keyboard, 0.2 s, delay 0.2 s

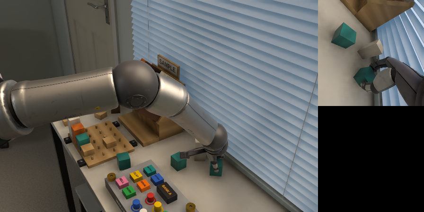R 171 636 715, 22 98 -3, 12 0 99, 31, tips 13 17 104, 20 62 105, 5 61 105, -8 34 53. Base. Camera 1390, 0 51 86, 100 0 0

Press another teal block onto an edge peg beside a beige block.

> a18 r36 w3 q2 x15 ring 0 0 -2
